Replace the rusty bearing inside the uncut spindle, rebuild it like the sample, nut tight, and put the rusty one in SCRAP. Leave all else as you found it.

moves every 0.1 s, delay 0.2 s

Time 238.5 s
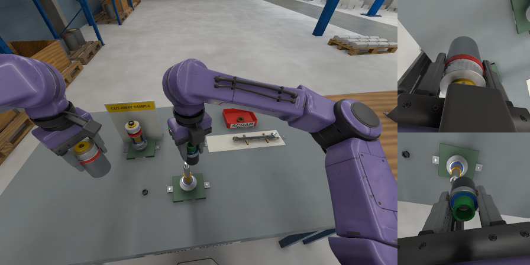C546 R495594319501600500588499547040e577558311 L430588311500600500551500586055e381536243 E493546

hold
hold
hold
R501502499e500508502
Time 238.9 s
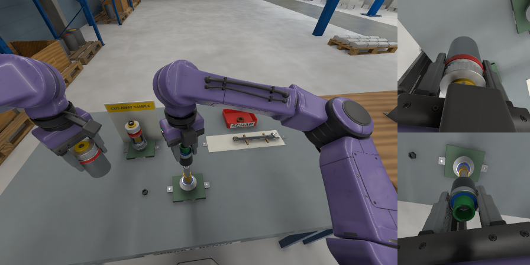C546 R491594318500600500589500546040e573557312 L430588311500600500551500586055e381536243 E493546

R501507499e501509502
R501515499
R501522499
R500527499500500501500
R500530499
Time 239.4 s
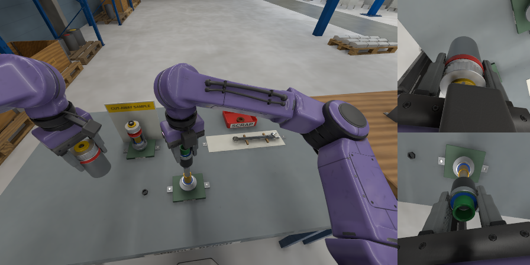C546 R491596318500600500589500546040e573560312 L430588311500600500551500586055e381536243 E493546

R500531500e501524503
R501531499e503523502
R501530499e501525502
R501529499
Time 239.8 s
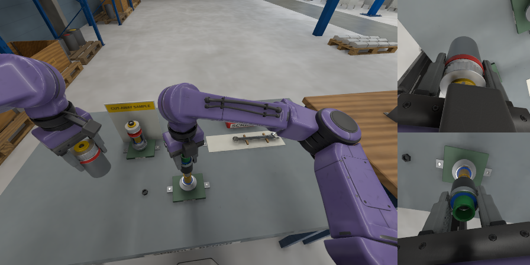C546 R491606318500600500588500547040e574566313 L430588311500600500551500586055e381536243 E493546

R501526499
R501524500
R500520500
R500516500
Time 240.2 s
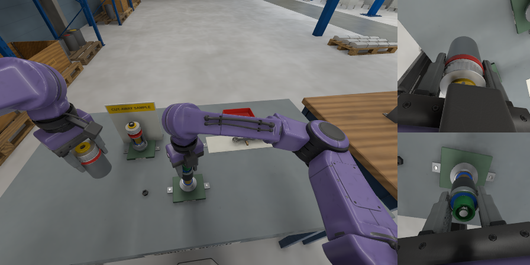C546 R491617318499600500589501547040e574576314 L430589311500600500551500586055e380536243 E493546

R501514499
R501518499
R501521500
R501520500
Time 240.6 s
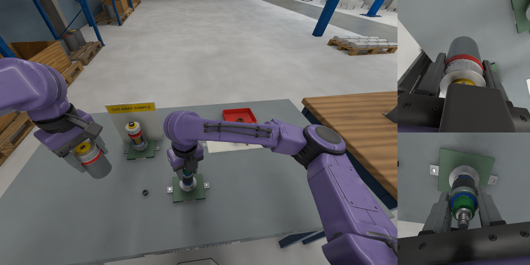C546 R491622319499600501589501546040e575579314 L430589311500600500551500586055e380537244 E493546

R501516500
hold
hold
hold
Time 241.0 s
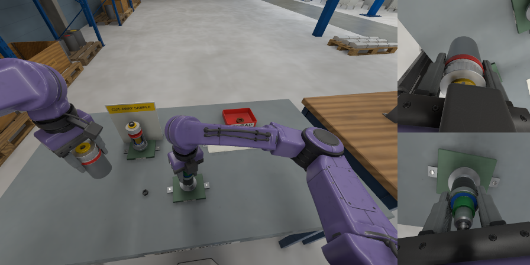C546 R491625319499600501589501546040e575581314 L430589311500600500551500586055e380537244 E493546

R501508500
R501505500
R501502500
R501500500
R501499500
R501500500500500499522
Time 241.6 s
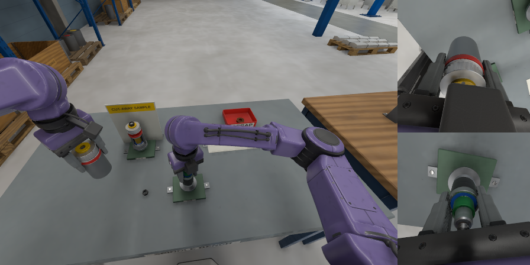C546 R491625319499600500589501546040e575580314 L430589311500600500551500586055e380536244 E493546

hold
hold
R500499499
R500498499
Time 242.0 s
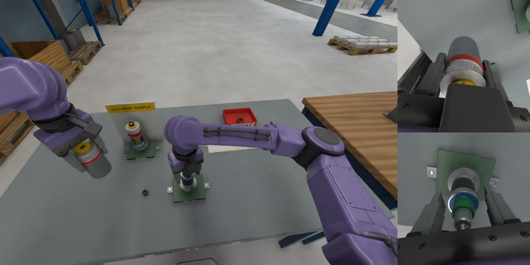C546 R491625319500600500589500546062e575580313 L430589311500600500551500586055e380536243 E493546

R500495499
R500489499
R501479499
R501468499e500482500
R501457500
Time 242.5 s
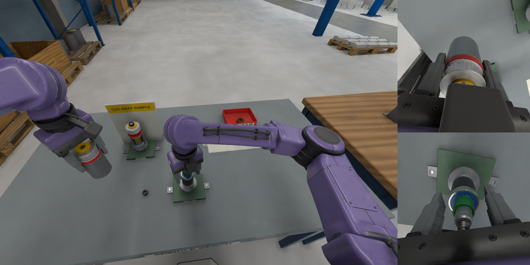C546 R491624318500600500589500546062e575579314 L430589311500600500551500586055e380536243 E493546

R500450499
R500450499
R500455499
R501467499
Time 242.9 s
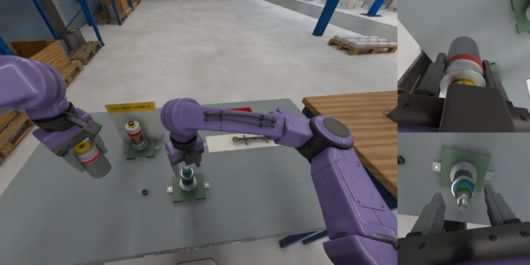C546 R491610318500600500589500546062e574569314 L430588311500600500551500586055e380536243 E493546

R501478499e498489499
R501489500e499496500
hold
hold
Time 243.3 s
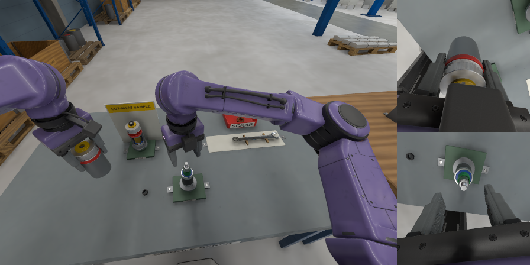C546 R491598318500600501589500546062e574560312 L430589311500600500551500586055e380536243 E493546

hold
hold
R504500501500502500500
R509500504500505500500
R518499509500511500500
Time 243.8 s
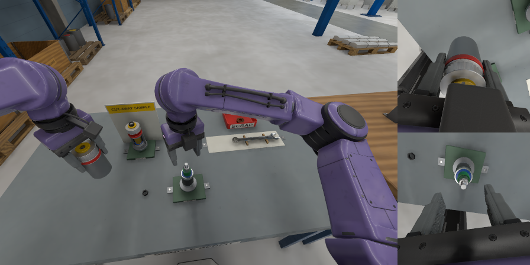C546 R491597318500600500589500546062e573561312 L430589311500600500551500586055e380536243 E493546

R527499514500517500500
R538499521500525501500
R546499526500531501500e540498487
R553499530500535500500e543499484 L505497500
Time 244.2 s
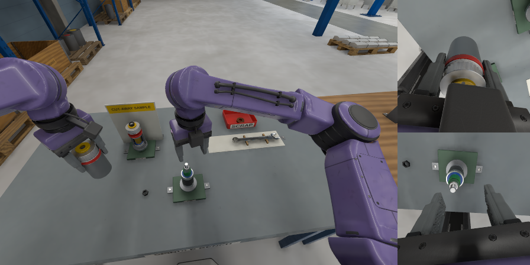C546 R497597322500600500594500534062e578560311 L430589311500600500551500586055e380536243 E493546

R556500532499537500500e540500483 L511497501
R556503534499538500500 L521497502
R555507536500538500497 L531498503
R553514538500536499500 L544498504e523481522
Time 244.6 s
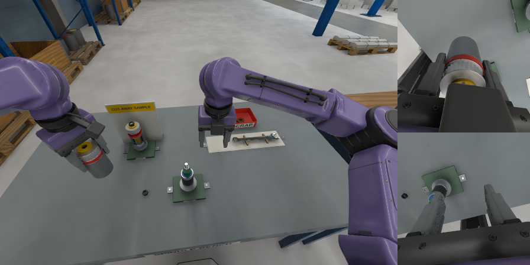C546 R515597332499600500600501494062e592559307 L432589311500600500551500586055e381536244 E493546

R551519539500534499500 L554497506e530479527
R549523540500533500500 L562497507e537478531
R547525540500532500500 L565497508e542478532
R547526540500532500500 L567498507e546480532
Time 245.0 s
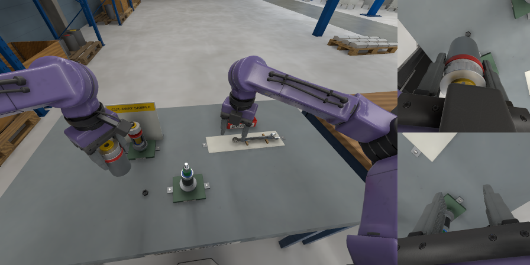C546 R532602345500600499588500453059e602560301 L447589313500600500551500586055e388530251 E493546

R546526539500532499500 L567498507e548483530
R546526539501532499500 L566498507e550486528
R545526539501532499500 L563497507e549490525
R545526539501531500500 L555497506
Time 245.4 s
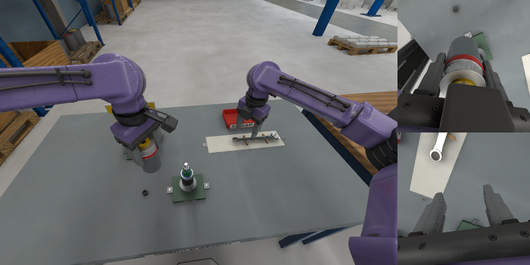C546 R548611359499600499564500423059e606564299 L469589316499600500551501586055e403523262 E493546

R543525538501530500500 L545497505
R538522534501527500500 L532497503
R531518528501523500500e492510508 L520497502
R522512520501516499500 L510497500
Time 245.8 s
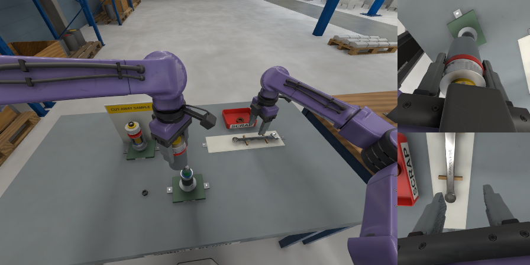C546 R563620372499600499532500405059e605568299 L487589318500600500551501586055e418520269 E493546

R513508513501510500500
R506503507501505500500
hold
hold
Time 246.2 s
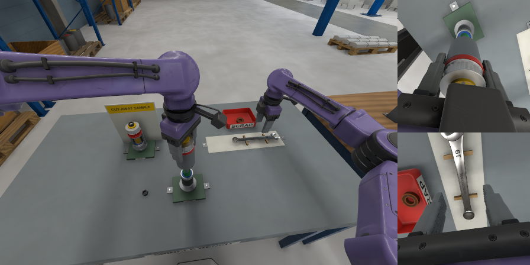C546 R571624379500600500513500401059e603570301 L491589318500600500551500586055e423520271 E493546

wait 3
R499499499
hold
R499499499
hold
hold
L500500500
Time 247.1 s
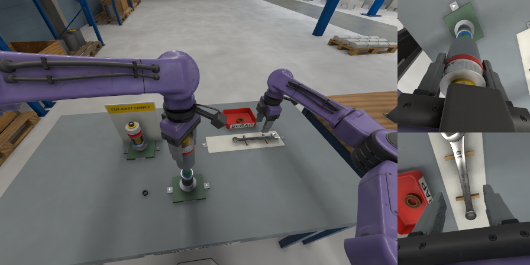C546 R571624380499600500512500401059e603571302 L491589318500600500551500586055e423520271 E493546

L500504500
L500511500e498505506
L500517500
L499524499
R499500500 L499528499
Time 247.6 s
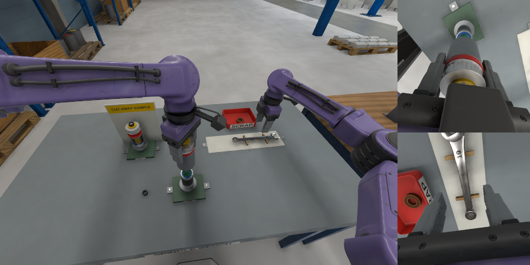C546 R571624380499600500512500401059e603571302 L491592319500600500551500586055e423520272 E493546

L500531499
L500529499e501510511
L500526499
L499522499
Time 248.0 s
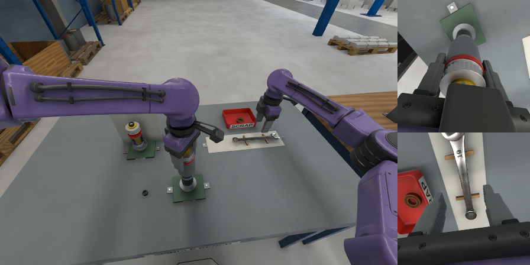C546 R571624380499600500512500401059e603571302 L491602319500600500551500586055e423523275 E493546

L500518500
L500518499
L500520499
L500522500
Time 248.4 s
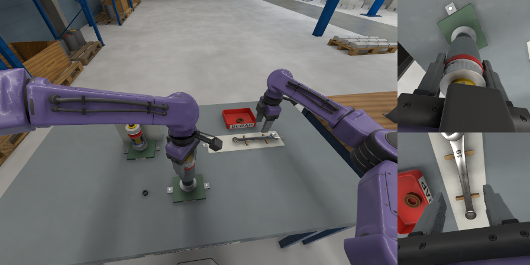C546 R571624380499600500512501401059e603571302 L491609319500600500551500586055e423525278 E493546

L500522500
L500522499e501510509
L500522499
L500521499
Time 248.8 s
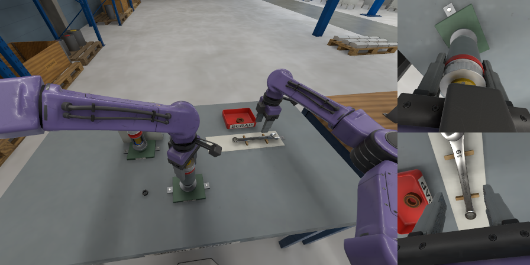C546 R571624380499600500512501401059e603571302 L491616319500600500551500586055e425527280 E493546

L500520499
L500519499
L500518499
L500516499
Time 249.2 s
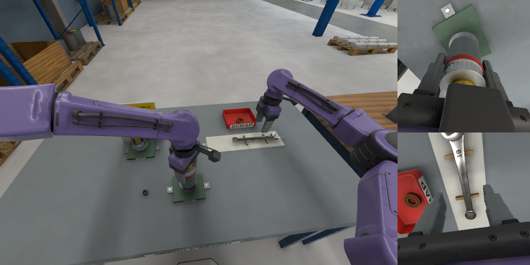C546 R571624380499600500512501401059e603571302 L491621319500600500551500586055e425529282 E493546

hold
hold
hold
L499505499
L499503499
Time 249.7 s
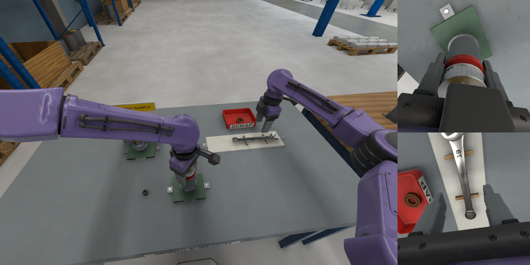C546 R571624380499600501512501401059e603571302 L491624319500600501551500586055e426530283 E493546

L500501499
L500499499
L500498499
L500500499500501500523
hold
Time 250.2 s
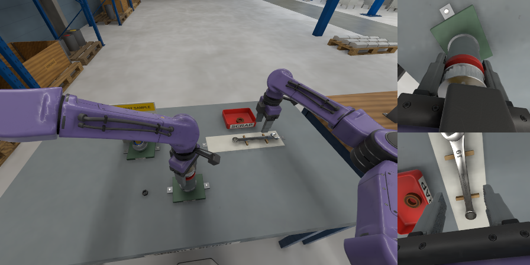C546 R571624380499600500512500401059e603571302 L491624319500600500551500586055e426530283 E493546

hold
hold
L499500500
L499494500e497501499
L500486500e495498497
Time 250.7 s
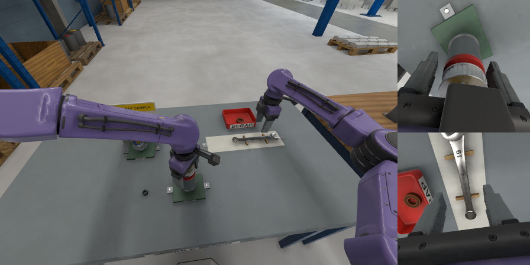C546 R571624380499600500512501401059e603571302 L491624319500600500552500586078e426530283 E493546

L500471500e494492491
L500458500e494486486
L499448500e494483482
L498445499e493483482
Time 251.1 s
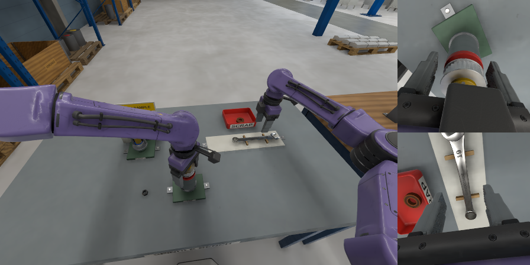C546 R571624380499600500512500401059e603571302 L491620319500600500551500586078e425529281 E493546

L490454498e488487482
L479468497e481491483
L462483495e468497481
L448493494e458501479
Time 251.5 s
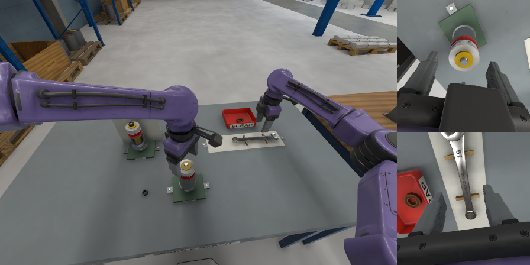C546 R571624380499600500512500401059e603571302 L490603319500600501552499586078e422523275 E493546

L438499493e450506475
L434502492e449510472
L435509492e451515473
L441518492499500501467e456519476
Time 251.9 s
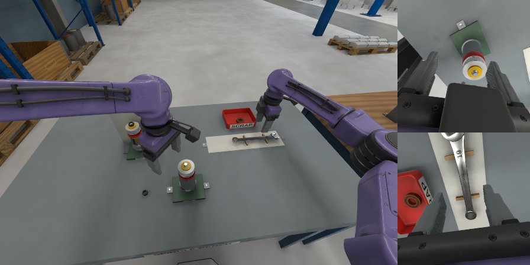C546 R571624380499600500512500401059e603571302 L475598317500600501552499586078e409523268 E493546

L454534494e466522487
L468549496e476523498
L482560498e487523511
L493565499e495522519
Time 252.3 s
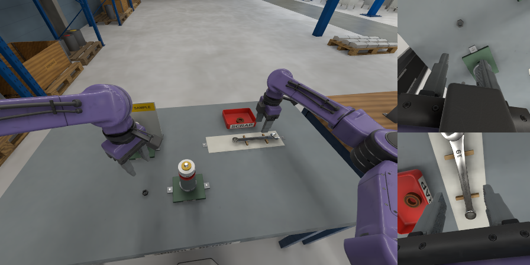C546 R571624380499600500512500401059e603571302 L455603314501600500551500586045e394529260 E493546

L498562500e500520522
L500557500501500500500e502519522
L500543500
L500530499
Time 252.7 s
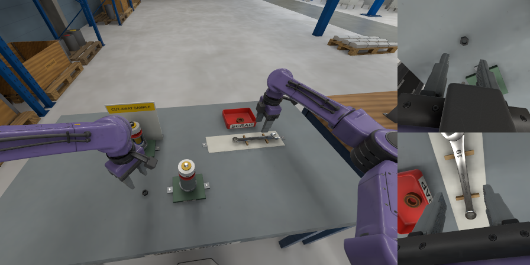C546 R571624380499600500512500401059e603571302 L450624314500600499552501586045e391537265 E493546

L500515499
hold
L501501500
hold
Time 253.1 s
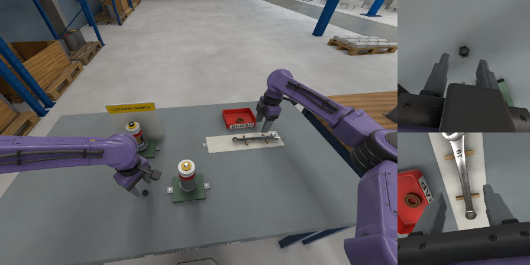C546 R571624380499600500512500401059e603571302 L450637313500600500552500586045e391541270 E493546

hold
hold
hold
L500500501
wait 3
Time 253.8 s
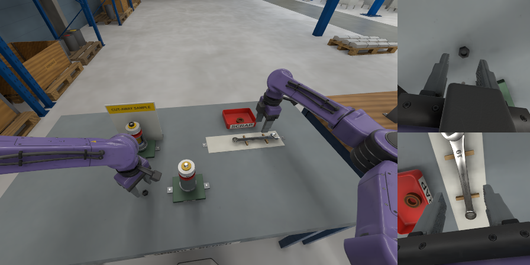C546 R571624380499600500512500401059e603571302 L451637314500600500552500586045e391541270 E493546

hold
L500505500500500500487
L500512500
L499520500
L499525500500501500500e502513510
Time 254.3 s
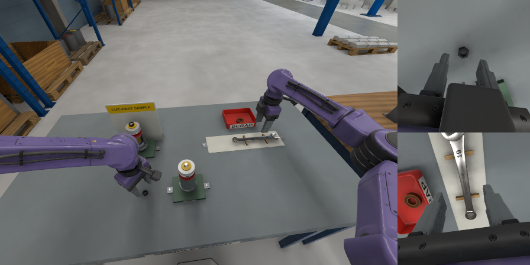C546 R571624380499600500512500401059e603571302 L451637314500600500552500586040e392541270 E493546

L499524500e502513510
L500520500e501512508
L500512500
hold
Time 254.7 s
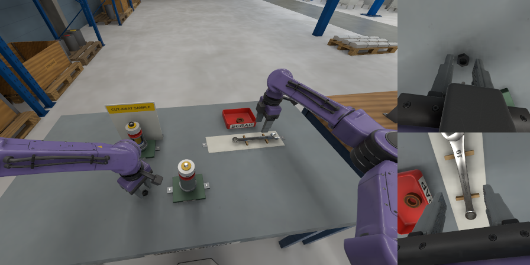C546 R571624380499600500512500401059e603571302 L450644314500600500552500585032e392544273 E493546

hold
hold
L500500500500500500468
hold
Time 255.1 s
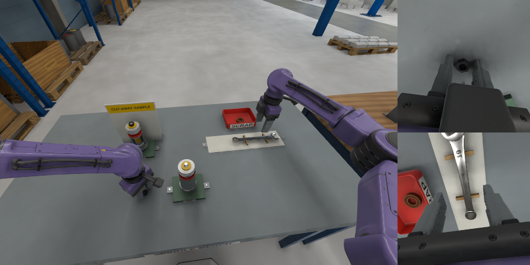C546 R571624380499600500512500401059e603571302 L450647314500600500552500585032e393546275 E493546

hold
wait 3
L500493500
L500484500500499500500
L500467500
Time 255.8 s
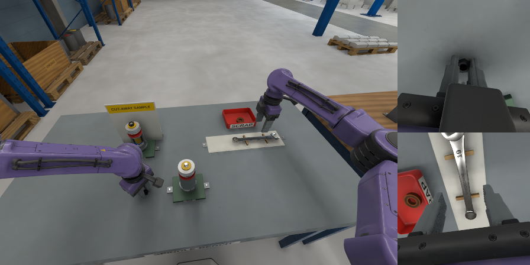C546 R571624380499600500512500401059e603571302 L450647314500600500552500585018e393546275 E493546

L500453499500498500500e494481480
L500440499500498500500e494477475
L500433499499497500500e495477474
L501429500499497500500e499475474
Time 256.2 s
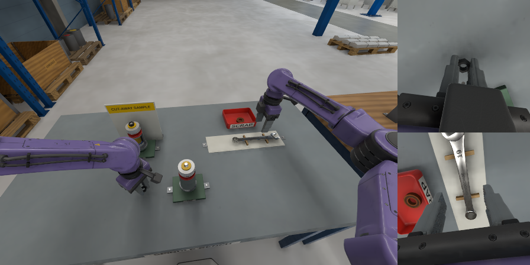C546 R571624380499600500512500401059e603571302 L450639314500600501551499586018e392541271 E493546

L505429501499496500500e504475477
L516434502499496500500e514473486
L530442504500496500500e526472497
L548458506500496500500e538473511
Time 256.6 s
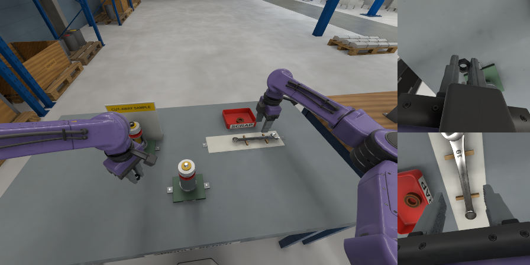C546 R571624380499600500512500401059e603571302 L451616314500600500548499588018e391534262 E493546

L560474507500496500500e548477521
L569489508500496500500e554483528
L570496508500496500500e556489528
L564501508500496499500e552494525
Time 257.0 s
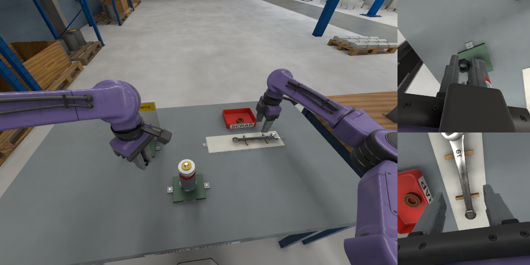C546 R571624380499600500512501401059e603571302 L464599316500600500544500590018e402525263 E493546

L553503506e543498520
L535508504e529501515
L520512502e516504510
L507510501e506504506
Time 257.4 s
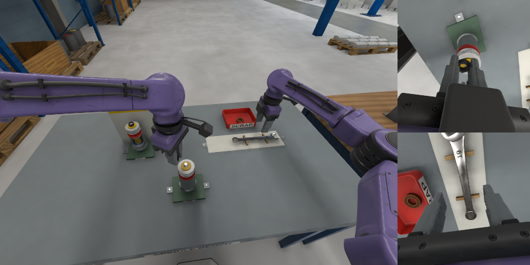C546 R571624380499600500512500401059e603571302 L486599318499600500540501592018e420521272 E493546

hold
hold
hold
L500500500
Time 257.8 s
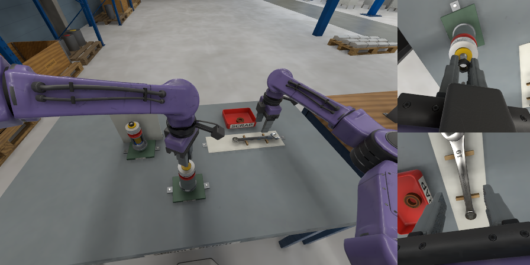C546 R571624380499600500512500401059e603571302 L491602319500600500540500592018e424522274 E493546

L500501500
L500504500500499500500
L499508500
L500510500
L500511500
